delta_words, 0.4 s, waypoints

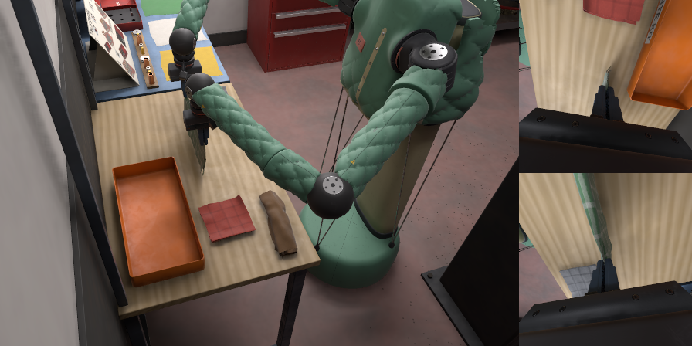R -213 993 1350, 0 100 0, -95 0 -31, 3. L -131 994 1098, 0 100 0, -95 0 -31, 2. Base. Camera 2011, 4 72 70, 100 -5 0

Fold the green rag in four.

R right 0 close 3 L right 0 close 2 B500500500
